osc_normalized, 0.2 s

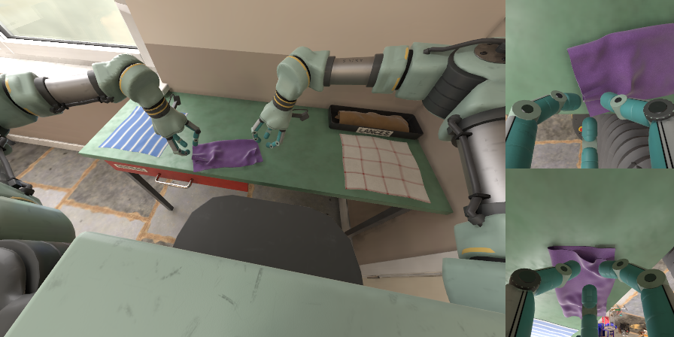R 499 42 820, 0 26 -97, -98 17 4, 24, tips 0 -20 147, 17 10 146, -17 10 146. L 433 294 811, 7 -17 -98, 58 -79 18, 25, tips 0 22 145, 17 -10 144, -18 -10 144. Base. Head 10 56. Camera 96 14 1243, 55 10 -83, 17 -99 0

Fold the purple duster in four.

[0.000, 0.000, 0.000, 0.000, 0.000, 0.000, 0.65, 0.000, 0.000, 0.000, 0.000, 0.000, 0.000, 0.000, 0.000, 0.000, -0.026, -0.018, -0.043, 0.111, 0.063, 0.097, 0.50, 0.000, 0.052, 0.020, 0.077, -0.043, 0.033, -0.065, -0.036, 0.029, 0.000, 0.000, 0.000, 0.000, 0.000]
